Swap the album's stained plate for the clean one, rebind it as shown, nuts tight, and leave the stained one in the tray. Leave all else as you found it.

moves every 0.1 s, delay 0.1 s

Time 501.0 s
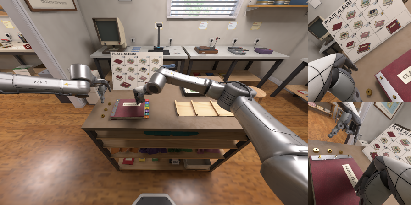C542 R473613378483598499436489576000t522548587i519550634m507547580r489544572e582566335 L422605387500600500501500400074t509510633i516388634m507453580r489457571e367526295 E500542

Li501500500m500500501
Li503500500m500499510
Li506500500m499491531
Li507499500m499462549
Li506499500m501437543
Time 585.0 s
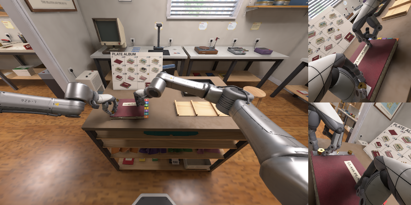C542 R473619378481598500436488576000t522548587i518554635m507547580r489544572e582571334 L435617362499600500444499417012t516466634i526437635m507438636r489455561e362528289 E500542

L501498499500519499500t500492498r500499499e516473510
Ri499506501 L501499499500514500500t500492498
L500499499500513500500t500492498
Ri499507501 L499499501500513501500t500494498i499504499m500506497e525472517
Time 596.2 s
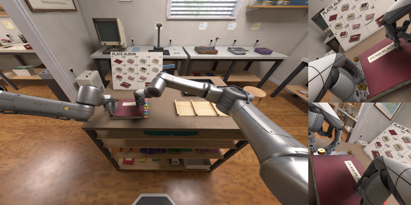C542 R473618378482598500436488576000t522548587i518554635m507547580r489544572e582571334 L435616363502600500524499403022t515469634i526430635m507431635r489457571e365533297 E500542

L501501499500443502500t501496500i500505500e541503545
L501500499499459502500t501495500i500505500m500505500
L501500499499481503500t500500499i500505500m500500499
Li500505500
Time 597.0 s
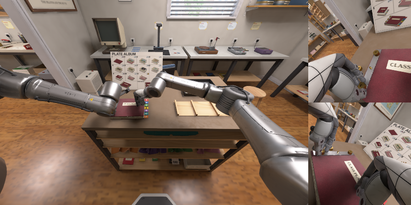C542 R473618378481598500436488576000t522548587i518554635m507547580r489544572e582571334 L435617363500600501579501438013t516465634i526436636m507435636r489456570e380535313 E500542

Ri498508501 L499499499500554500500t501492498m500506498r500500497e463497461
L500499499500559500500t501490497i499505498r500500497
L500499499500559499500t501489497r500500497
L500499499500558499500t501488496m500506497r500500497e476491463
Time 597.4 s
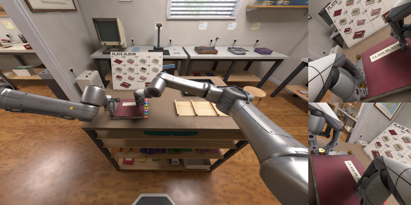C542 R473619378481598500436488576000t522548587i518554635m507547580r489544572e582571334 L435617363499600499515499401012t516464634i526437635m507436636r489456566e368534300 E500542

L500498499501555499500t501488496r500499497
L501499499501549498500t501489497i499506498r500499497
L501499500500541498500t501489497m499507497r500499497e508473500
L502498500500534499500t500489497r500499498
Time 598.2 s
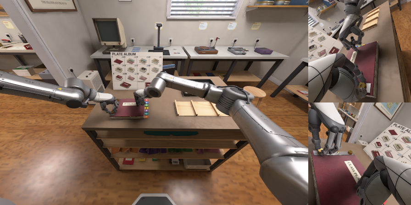C542 R473619378481598500436488576000t522548587i518554635m507547580r489544572e582571334 L435617363501600500419501441011t516464634i526437635m506437635r489454561e370513294 E500542

Ri499507501 L501499499499518501500t500489497i499506498
L501499499499523500500t500488497
L501499500499529500500t500489497
L502498499499535500500t500489497e503527516
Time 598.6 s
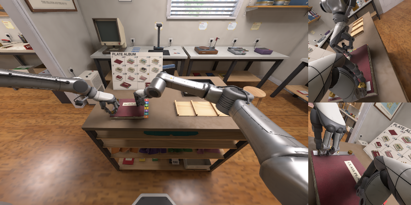C542 R473619378482598500436488576000t522548587i518554635m507547580r489544572e582571334 L435617363500600501405500469011t516464634i526437635m506437635r489453560e368521295 E500542

L502498499500541500500t500489497
L502499499500549500500t500489497e519523531
L502499499499555500500t500489497
L502499499499558501500t500489497e535521542
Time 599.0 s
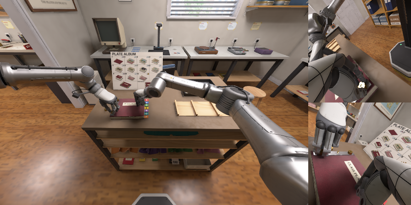C542 R473619378482598500436488576000t522548587i518554635m507547580r489544572e582571334 L435617363501600502405500530011t516464635i526437635m506437635r489453560e371530302 E500542

L502499499499559501500t500489497m501505498
Ri498509502 L502499499499560502500t499488496e540513536
L501500499499560502500t499488496e541505532
L501499499500560502500t499488496e538500527
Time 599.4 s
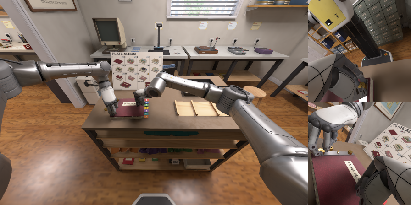C542 R473619378482598500436488576000t522548587i518554635m507547580r489544572e582571334 L435617362501600501458500591012t516465635i526437635m506437635r489453560e383537316 E500542

Ri498510502 L501499498500551502500t499488497
L500499498499530502500t499488497
Lt499488496i498508497
Lt499488496m500502499
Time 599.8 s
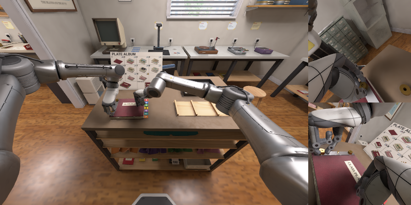C542 R472619378481598500436488576000t522548587i518555636m507547580r489544572e582571334 L435617362501600500515500599012t516465635i526436636m507439634r489453560e393537323 E500542

Ri499508501 L499500500t499487496
L499500500500501501500t500483495i498510497m500504498
L499500500500504501500t501477492i498513496m499507497
L499500499500509500500t501477491i497513495
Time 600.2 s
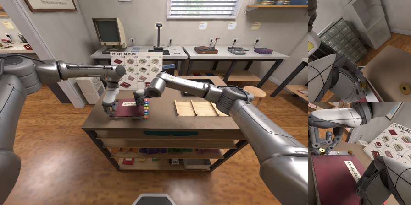C542 R473619378481598500436488576000t522548587i518555635m507547580r489544572e582571334 L435617362500600500516500599011t516465634i526435636m507439634r489453560e393537324 E500542

Ri499507501 L499500499500519500500t501477492i497514495e507500504
L499500499501527500500t500477492m500507497
L499500499501530501500t500477492
L499500500500526501500t500477492m501506497e506499503
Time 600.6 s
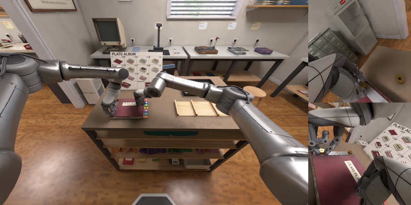C542 R473619378481598500436488576000t522548587i518555635m507547580r489544572e582571334 L435617362501600500544499590010t516464634i525435636m506440634r489453560e395536325 E500542

L499500500500515501500t500477492i498515494
Lt500477492
Lt500478492
L499500500t500477492m500506497
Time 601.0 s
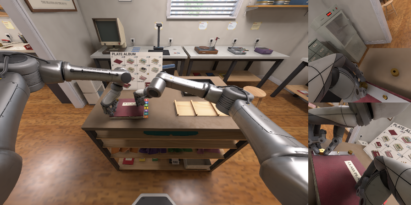C542 R473619378481598500436488576000t522548587i518555635m507547580r489544572e582571334 L435617362500600500560500580010t516464634i526436636m506440634r489453560e396536325 E500542

Lt500486496i498509497m500504498
Ri499506501 L499499500t500498500i500501500m500501500
L499498500t500501500i500499500m500499500
L499495500
L499493500500491500500t500500499i500499500m500499500
L500491500500469500500t500500499i500499500m500499500
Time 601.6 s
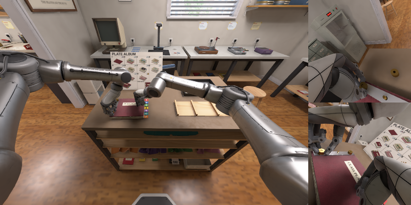C542 R473619378481598500436488576000t522548587i518554635m507547580r489544572e582571334 L435616362500600500560500580014t516466635i527434636m506438635r489453560e396535325 E500542

L500492500500450500500t499504500i500496500m500494500r500501502e492499495
L499495500500441499500t499507500i499493499m500490500r500502505e485499491
L497497501500440499500t499507500i499492499m500489500r500503507e479499487
L495498503500439499500i499494500m500492501r500502507
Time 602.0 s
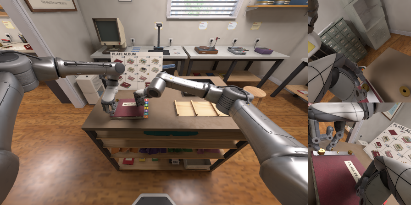C542 R473619378481598500436488576000t522548587i518554635m507547580r489544572e582571334 L435613362500600501504499600020t515469634i527431635m506433634r489454562e392534322 E500542

L492498506500439499500r500501506e470497478
L489499509500439499500e468493472
L486499511500440499500e468493470
L484499512500440499500e469490467
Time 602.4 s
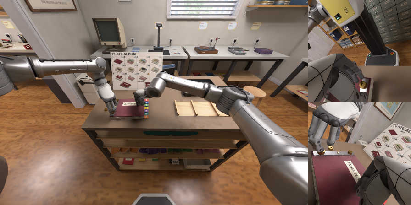C542 R473619378481598500436488576000t522548587i518554635m507547580r489544572e582571334 L432613365499600500427499568032t515473634i526425635m506425635r489456570e380532313 E500542

L483499513501443499500e473487467
L485498512501449498500e479486471
L487499511501456498500e485487476
L488501510501462499500e492486483
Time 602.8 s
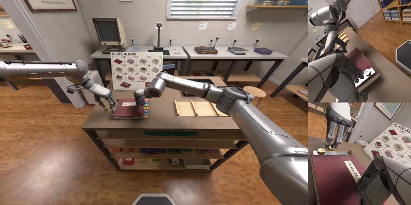C542 R473619378482598500436488576000t522548587i518554635m507547580r489544572e582571334 L425613370499600499400499496032t515473634i526425635m506425635r489456571e370527300 E500542

L490504508501467500500e498484489
L491506507501469500500e504480495
Ri499507501 L494507505501474500500e509479501
L497505503501482500500e510482503
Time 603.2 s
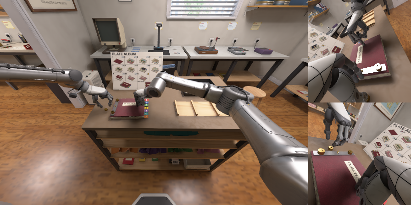C542 R473619378482598500436488576000t522548587i518554635m507547580r489544572e582571334 L420615374500600499414500448032t515473634i526425635m506425635r489456571e368519295 E500542

L499502501501489500500
L499502501501491501500
L499502501501492501500e512487507
L500502501500492500500
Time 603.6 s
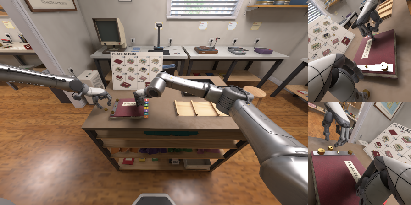C542 R473619378482598500436488576000t522548587i518554635m507547580r489544572e582571334 L419617375500600500427500432032t515473634i526425635m506425635r489456571e372512296 E500542

Ri498508501 L499502500500492500500
L500502500499493500500e504499504
L500501501500493500500e479523490
L498504500500487500500
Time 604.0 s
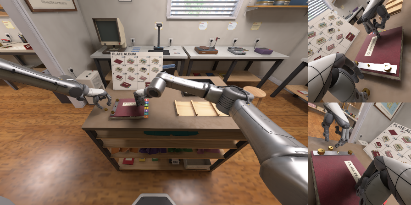C542 R473619378481598500436488576000t522548587i518555635m507547580r489544572e582571334 L418617376500600499434500424032t515473634i526425635m506425635r489456571e377507298 E500542

Ri499507501 L497504500501478500500
L496503502501472500500
L496500503502477500500
hold
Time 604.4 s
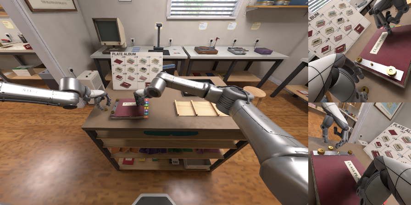C542 R473619378482598500436488576000t522548587i518554635m507547580r489544572e582571334 L418619376500600498457499410032t515473634i526425635m506425635r489456571e364524290 E500542

hold
L500500500501500500500
hold
hold
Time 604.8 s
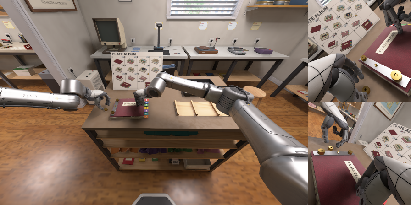C542 R473619378481598500436488576000t522548587i518554635m507547580r489544572e582571334 L417619377500600500466500406032t515473634i526425635m506425635r489456571e362527289 E500542

L500500500
L499506500
L499512500
L499514499
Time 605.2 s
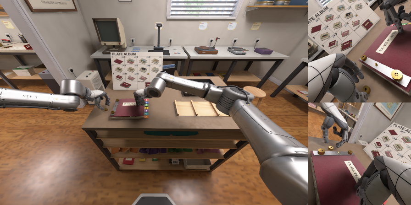C542 R473619378482598500436488576000t522548587i518555635m507547580r489544572e582571334 L417620377500600500466500406032t515473634i526425635m506425635r489456571e362528289 E500542

L501511499
L501507499
L501504500t500498500i500502500m500502500
Lt501495500i500505500m500505500
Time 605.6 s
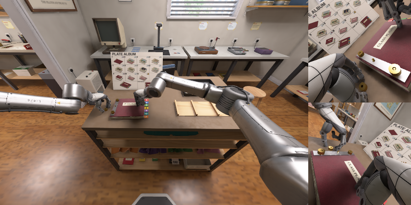C542 R473619378482598500436488576000t522548587i518554635m507547580r489544572e582571334 L417625377500600500466500406032t515473634i526425635m506425635r489456571e362532290 E500542

Li500505500
Li500505500m500505500
Lt500497500i500505500m500505500
Li500505500m500505500
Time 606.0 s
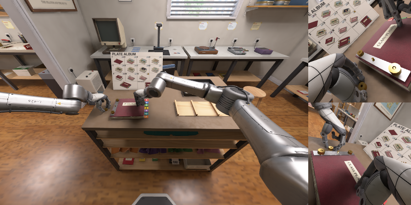C542 R473619378482598500436488576000t522548587i518554635m507547580r489544572e582571334 L417626377500600500466500406022t515469634i526430635m506430635r489456571e362532290 E500542

Lt500497501i500505500m500505500
Lt501497500i500505500m500505500
Lt500499500i500501500m500505500
Lt500501500m500505500
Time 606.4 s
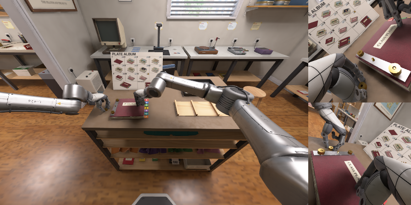C542 R473619378482598500436488576000t522548587i518554635m507547580r489544572e582571334 L417625377500600500466500406015t516467635i526435636m506436636r489456571e362532290 E500542

Lt501495499i499503499m500501499
Lt501489497i499506498m500502498r500500498
Lt501490498i499505499m500501499r500500497
Lt501491498m500503499r500500497
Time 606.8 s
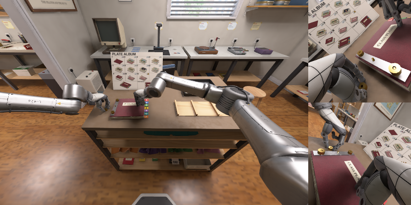C542 R473619378482598500436488576000t522548587i518554635m507547580r489544572e582571334 L417626377500600500466500406013t516467634i525436636m506438635r489456571e361532290 E500542

Lt501491498i499506499r500500497
Lt501491498i499506498m500504498r500500497
Lt501490498r500500497
L501499499t501490497r500500497
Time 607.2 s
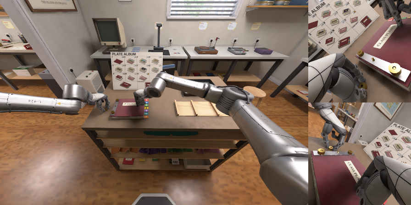C542 R473619378482598500436488576000t522548587i518554635m507547580r489544572e582571334 L417625377500600500466500406013t516466634i526436636m507438636r489456566e361532290 E500542

L501494499t501489497r500499497
L501487500500497500500t501489497i499506498r500499497
L503481500500481500500t501490497
L506479499499464500500t501490497i499507498r500499498e505498507
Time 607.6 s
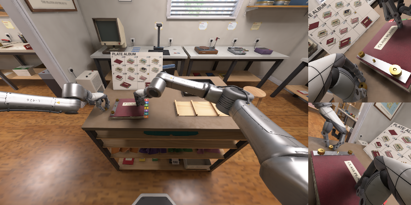C542 R473619378482598500436488576000t522548587i518554635m507547580r489544572e582571334 L417623377500600500468501405012t516466634i526436636m507438635r489455563e361531290 E500542

L511478499500454500500t501489497e514497520
L517479501500451501500t501488497m500504498r500499499
L522485501500449501500t501488497r500499499
L525493500499449501500t501488497e542499550
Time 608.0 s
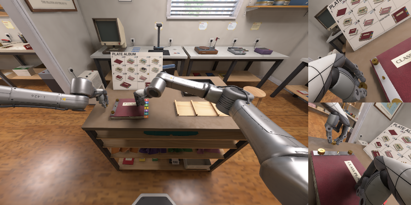C542 R473619378482598500436488576000t522548587i518555635m507547580r489544572e582571334 L420615377501600500526500403012t516465634i526436636m507438635r489454561e365530296 E500542

L526497500499449501500t501488497e550499552
L525498500499449502500t501488497i498508497e553502549
L522499499499449502500t501488497e553504543
L518501499499452502500t501488496e546507534
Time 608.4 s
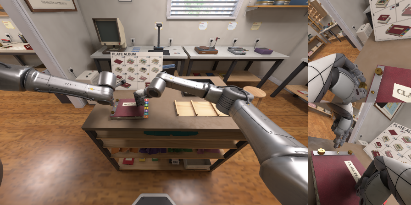C542 R473619378481598500436488576000t522548587i518554635m507547580r489544572e582571334 L430613377502600501584499445012t516465634i526436636m507438635r489454560e382530314 E500542

L511500499499469501500e531505521
L505500499499488501500
Lt501488497
hold
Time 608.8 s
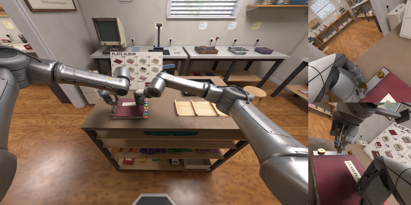C542 R473618378481598500436488576000t522548587i518554635m507547580r489544572e582571334 L434613377501600500599500487012t516465634i526436636m507438635r489454560e394530323 E500542

hold
L500502499
L499504499
L499505499
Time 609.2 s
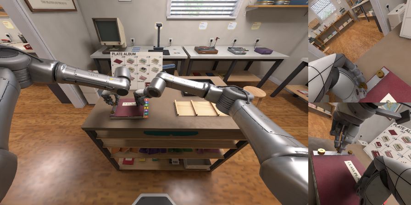C542 R473618378481598500436488576000t522548587i518555635m507547580r489544572e582571334 L434613377500600500599500487012t516466634i526436636m507438635r489454560e394531323 E500542

L500504500
L500503501
Ri499507501 L500501501
L499500500
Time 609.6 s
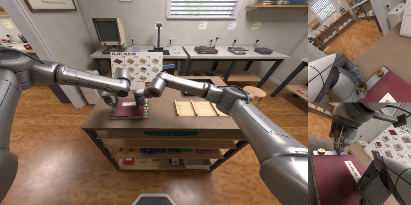C542 R473618378481598500436488576000t522548587i518555635m507547580r489544572e582571334 L434615377500600500599500487012t516466634i526436636m507438635r489454560e394532323 E500542

L499500499
L499500498
L500500497
L502500497
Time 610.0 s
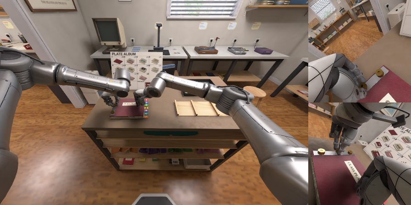C542 R473618378481598500436488576000t522548587i518555635m507547580r489544572e582571334 L434615377500600500599500487012t516466635i526436636m507438635r489454560e394532323 E500542

L503500499
L503500500
L502500501
L500500500
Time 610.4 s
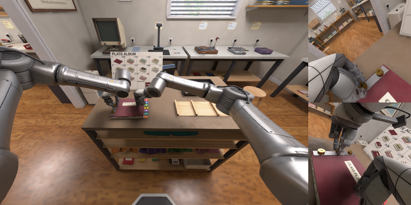C542 R473618378481598500436488576000t522548587i518554635m507547580r489544572e582571334 L434615376500600500599500487012t516465635i526436636m507438635r489454560e395532323 E500542

L499501499
hold
L500501500
hold
L500501499
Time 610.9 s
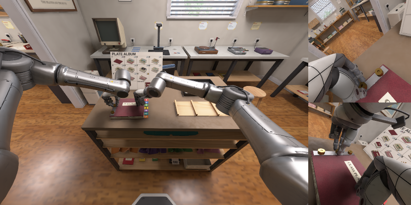C542 R473618378481598500436488576000t522548587i518555635m507547580r489544572e582571334 L434616377500600500599500487012t516465635i526436636m507438635r489454560e394532324 E500542

hold
hold
Ri499506501 L500500500500523500500
L500500500500547500500e472495481
L500500499500559500500
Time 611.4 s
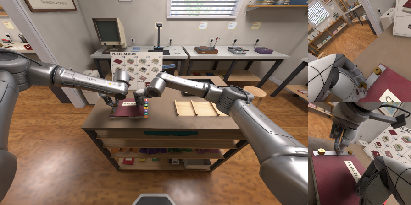C542 R472618378481598500436488576000t522548587i518555635m507547580r489544572e582571334 L434616377500600500597500477012t516465635i526436636m507438635r489454560e392532322 E500542

L500500499500561499500
L500500499500561499500e458499463
L501500499501561499500
L501500498501560499500t501488496m500503499e468497464
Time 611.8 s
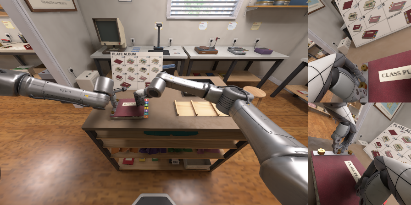C542 R473619378482598500436488576000t522548587i518554635m507547580r489544572e582571334 L434616377499600499537499407012t516465635i526436636m507438635r489454560e377531309 E500542

L501500498501559499500
L501500498500554499500t501489497
L501500498500547499500t501490497e503478495
L501499499500533498500
